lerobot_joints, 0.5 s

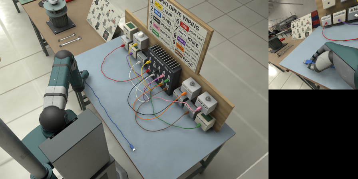R joints 43 81 91 -55 73, 547 -405 812, 85 -1 -52, -6 -100 -8, 4, tips 15 32 124, 16 59 126, 6 44 67. Torso joints 766. Base. Camera -551 116 2158, 42 -42 -80, -71 -71 0
{"j1.pos": 43.1, "j2.pos": 81.2, "j3.pos": 91.5, "j4.pos": -54.9, "j5.pos": 73.3, "grip.pos": 4, "thumb_x.pos": 15.0, "thumb_y.pos": 32.0, "thumb_z.pos": 124.2, "index_x.pos": 15.7, "index_y.pos": 58.6, "index_z.pos": 125.8, "middle_x.pos": 6.4, "middle_y.pos": 44.1, "middle_z.pos": 67.4, "t1.pos": 766.4, "forward.pos": 0.0, "left.pos": 0.0, "turn_left.pos": 0.0}

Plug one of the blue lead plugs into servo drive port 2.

{"j1.pos": 44.8, "j2.pos": 74.3, "j3.pos": 98.1, "j4.pos": -54.6, "j5.pos": 73.1, "grip.pos": 0, "thumb_x.pos": 16.1, "thumb_y.pos": 40.6, "thumb_z.pos": 121.7, "index_x.pos": 16.7, "index_y.pos": 51.4, "index_z.pos": 123.6, "middle_x.pos": 6.4, "middle_y.pos": 45.2, "middle_z.pos": 63.1, "t1.pos": 766.4, "forward.pos": 0.0, "left.pos": 0.0, "turn_left.pos": 0.0}
